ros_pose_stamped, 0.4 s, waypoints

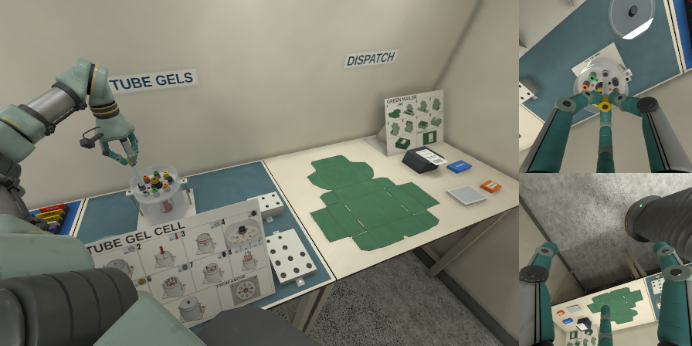R 308 -460 1345, 0 0 -100, 0 100 0, 142, tips 0 -82 147, 71 41 147, -71 41 147. L 323 668 1155, 0 1 -100, -78 62 1, 12, tips 0 14 146, 12 -7 146, -12 -7 146. Base. Head 33 40. Camera 95 47 1550, 64 41 -65, 54 -84 0
right_pose: {position: {x: 0.3080, y: -0.4596, z: 1.3455}, orientation: {x: 0.000, y: -1.000, z: 0.000, w: 0.001}}
right_gripper: {position: 0.1421}
right_thumb: {thumb_x: 0.0000, thumb_y: -0.0818, thumb_z: 0.1467}
right_index: {index_x: 0.0707, index_y: 0.0408, index_z: 0.1467}
right_middle: {middle_x: -0.0707, middle_y: 0.0408, middle_z: 0.1467}
left_pose: {position: {x: 0.3235, y: 0.6679, z: 1.1552}, orientation: {x: 0.434, y: -0.901, z: -0.005, w: 0.000}}
left_gripper: {position: 0.0118}
left_thumb: {thumb_x: 0.0000, thumb_y: 0.0137, thumb_z: 0.1461}
left_index: {index_x: 0.0119, index_y: -0.0068, index_z: 0.1464}
left_middle: {middle_x: -0.0125, middle_y: -0.0069, middle_z: 0.1461}
base: {forward: 0.0000, left: 0.0000, turn_left: 0.000}
head: {pan: 0.572, tilt: 0.701}

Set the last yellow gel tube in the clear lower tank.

right_pose: {position: {x: 0.3080, y: -0.4596, z: 1.3455}, orientation: {x: 0.000, y: -1.000, z: -0.001, w: 0.001}}
left_pose: {position: {x: 0.3227, y: 0.6690, z: 1.1293}, orientation: {x: 0.434, y: -0.901, z: 0.000, w: 0.000}}
left_gripper: {position: 0.0000}
left_thumb: {thumb_x: 0.0000, thumb_y: 0.0042, thumb_z: 0.1412}
left_index: {index_x: -0.0013, index_y: 0.0006, index_z: 0.1386}
left_middle: {middle_x: 0.0015, middle_y: -0.0009, middle_z: 0.1381}
base: {forward: 0.0001, left: -0.0001, turn_left: 0.000}
